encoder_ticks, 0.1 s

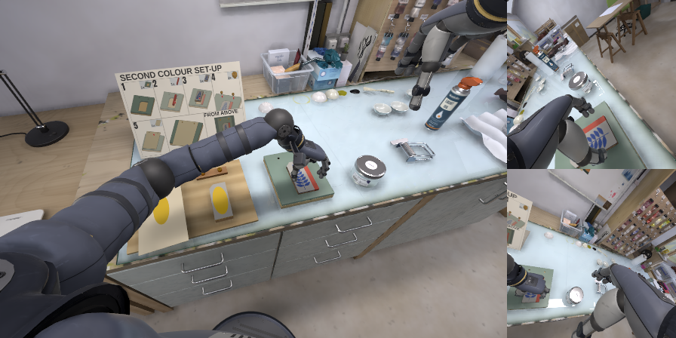R joints 107 41 -73 105 -104 97 -119, 537 -151 422, 0 0 -100, 100 0 0, 96, tips 15 -12 123, 21 106 124, 4 106 125, -13 107 122, -28 104 102. L joints 56 17 -60 83 64 -65 -9, 559 -36 97, -6 -3 -100, -47 88 0, 68, tips 15 -5 124, 23 -88 125, 6 -89 125, -10 -40 66, -21 -40 59. Torso joints 833. Base. Camera 124 20 619, 61 16 -77, 26 -97 0
3260,2514,1213,3247,863,3148,698,96,15,-12,123,21,106,124,4,106,125,-13,107,122,-28,104,102,2682,2243,1361,2992,2773,1303,1951,68,15,-5,124,23,-88,125,6,-89,125,-10,-40,66,-21,-40,59,833,0,0,2048

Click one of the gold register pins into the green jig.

3260,2514,1213,3247,864,3148,699,96,15,-12,123,21,106,124,4,106,125,-13,107,122,-28,104,102,2682,2249,1364,2996,2773,1303,1954,66,15,-8,124,23,-86,125,6,-87,125,-10,-40,65,-22,-40,58,833,0,0,2048
